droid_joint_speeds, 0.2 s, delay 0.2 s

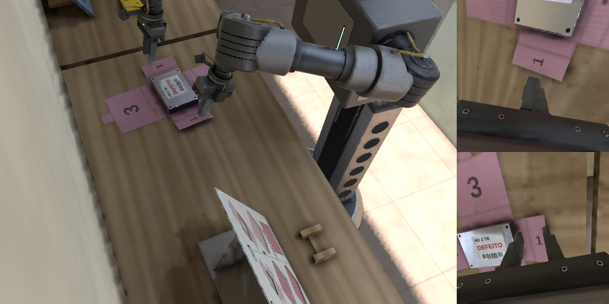R joints 90 48 -96 103 -70 -5 -46, 553 -301 75, 20 16 -97, 18 -98 -12, 33. L joints 105 -15 -117 106 -71 -12 -50, 457 -29 65, 38 6 -92, -91 -16 -39, 0. Torso joints 754. Base. Camera 690 766 1062, -22 -52 -82, -95 32 4

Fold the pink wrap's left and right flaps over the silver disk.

[-0.06, 0.02, 0.06, -0.23, 0.05, 0.39, -0.16, 0.22, -0.09, 0.00, -0.07, -0.02, 0.03, -0.09, -0.01, 1.00, 0.000, 0.000, 0.000, 0.00]
